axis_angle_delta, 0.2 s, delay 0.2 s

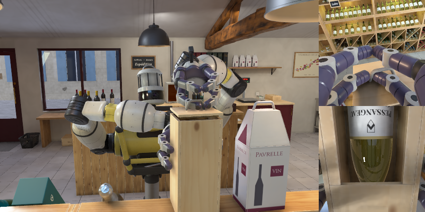R 909 61 185, 99 3 -11, -3 100 0, 143, tips 29 -86 235, 29 82 234, -29 82 234, -29 -82 234. L 915 82 385, 95 -8 -30, -12 -99 -12, 0, tips 29 12 234, 29 -11 234, -29 -16 234, -29 14 235. Camera 1674 -148 490, -98 12 -17, 12 99 -1

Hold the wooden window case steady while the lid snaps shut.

right position: 0.0 0.0 0.0; gripper: 12.1; thumb: 0.0 1.5 0.1; index: 0.0 -2.6 0.0; middle: 0.0 -2.7 0.0; ring: 0.0 2.7 0.0
left position: 0.0 0.0 -0.3; rotation: -0.09 -0.71 -0.70 0.7; gripper: 0.0; thumb: 0.0 -0.1 -0.1; index: 0.0 0.4 -0.1; middle: 0.0 0.6 -0.2; ring: 0.0 -0.6 -0.2
